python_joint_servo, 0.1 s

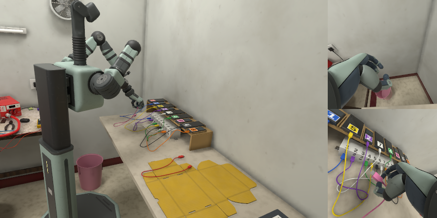R joints 130 -12 53 121 71 -7 87, 410 -77 152, 10 7 -99, 57 -82 0, 5, tips 15 26 90, 16 50 92, 6 38 53, -8 36 47. L joints 138 -1 22 114 57 -2 101, 526 256 204, 49 0 -87, 0 -100 0, 11, tips 15 -23 90, 15 -56 92, 5 -37 62, -9 -34 55. Torso joints 752. Base. Camera -531 -1071 647, 73 60 -33, 65 -75 8
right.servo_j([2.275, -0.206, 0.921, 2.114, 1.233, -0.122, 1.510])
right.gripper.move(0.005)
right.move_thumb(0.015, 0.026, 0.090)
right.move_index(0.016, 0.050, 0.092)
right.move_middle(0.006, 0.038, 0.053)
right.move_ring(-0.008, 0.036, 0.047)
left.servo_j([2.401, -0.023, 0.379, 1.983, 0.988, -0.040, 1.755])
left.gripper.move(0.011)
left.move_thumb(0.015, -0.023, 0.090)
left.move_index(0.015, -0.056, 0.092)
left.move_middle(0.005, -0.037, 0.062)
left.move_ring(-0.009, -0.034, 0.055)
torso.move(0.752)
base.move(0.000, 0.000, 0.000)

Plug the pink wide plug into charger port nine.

right.servo_j([2.274, -0.207, 0.920, 2.111, 1.233, -0.123, 1.508])
right.gripper.move(0.000)
right.move_thumb(0.016, 0.036, 0.086)
right.move_index(0.017, 0.040, 0.087)
right.move_middle(0.006, 0.037, 0.053)
right.move_ring(-0.008, 0.035, 0.048)
left.servo_j([2.400, -0.022, 0.378, 1.982, 0.987, -0.039, 1.753])
left.move_middle(0.005, -0.037, 0.063)
base.move(-0.008, -0.003, -0.080)
